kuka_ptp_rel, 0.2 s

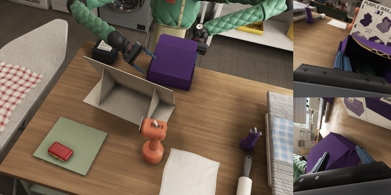R joints 87 46 -78 92 -52 54 11, 880 -110 112, 12 86 -50, 45 -49 -74, 84. L joints 122 43 -123 127 -155 64 107, 801 124 106, 94 -9 -34, -9 -100 4, 2. Torso joints 505. Base. Camera 1940 -69 1060, -66 -2 -75, -13 99 9

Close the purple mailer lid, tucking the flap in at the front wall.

R: PTP_REL {A1 -1.85, A2 -2.91, A3 1.10, A4 -2.98, A5 2.92, A6 2.08, A7 -2.64}
L: PTP_REL {A1 0.03, A2 0.02, A3 0.01, A4 0.08, A5 -0.01, A6 0.06, A7 0.01}
L: GRIP(0.0)
